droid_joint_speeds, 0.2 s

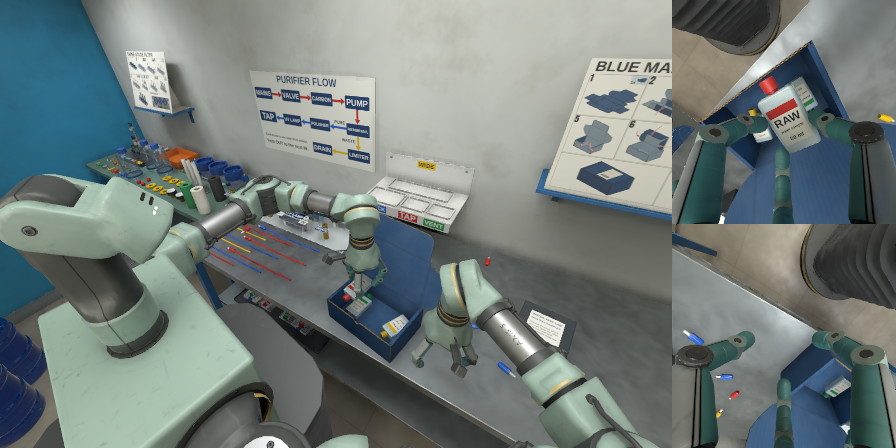R joints 81 49 -81 116 -128 110 111, 443 -211 140, 0 9 -100, -18 98 8, 74, tips 0 -46 147, 39 22 147, -39 22 147. L joints 87 18 -86 98 -131 114 129, 480 35 154, 0 0 -100, 5 100 0, 50, tips 0 40 147, 23 -16 145, -25 -17 145. Torso joints 392. Base. Camera 58 -346 784, 54 60 -59, 70 -71 -8

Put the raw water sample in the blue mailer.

[0.00, -0.01, 0.00, 0.00, 0.00, 0.01, 0.01, 0.48, 0.000, 0.000, 0.000, 0.000, 0.000, 0.000, 0.000, 0.000, 0.000, 0.00, 0.00, 0.00, 0.02, 0.01, 0.00, 0.02, 0.76, 0.000, 0.000, 0.000, 0.007, 0.002, 0.000, 0.000, 0.000, 0.000, 0.000, 0.000, 0.000, 0.00]
